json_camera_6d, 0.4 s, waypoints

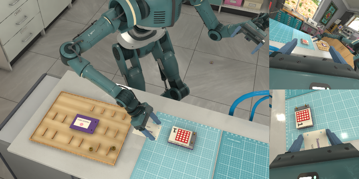R 89 176 1278, 62 68 40, -34 69 -64, 79. L 502 -215 1350, -65 60 -46, -73 -67 17, 110. Base. Camera 1136, 0 -67 -74
{"right": {"position": [0.089, 0.176, 1.278], "rotation": [0.710, -0.257, -0.656, -0.339, 0.691, -0.638], "gripper": 0.079}, "left": {"position": [0.502, -0.215, 1.350], "rotation": [0.205, -0.442, -0.873, -0.727, -0.666, 0.166], "gripper": 0.110}, "base": [0.000, 0.000, 0.000]}

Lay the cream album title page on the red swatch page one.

{"right": {"position": [0.200, 0.184, 1.281], "rotation": [0.705, -0.251, -0.663, -0.353, 0.688, -0.635], "gripper": 0.073}, "left": {"position": [0.502, -0.215, 1.349], "rotation": [0.205, -0.443, -0.873, -0.727, -0.666, 0.167], "gripper": 0.110}, "base": [0.000, 0.000, 0.000]}
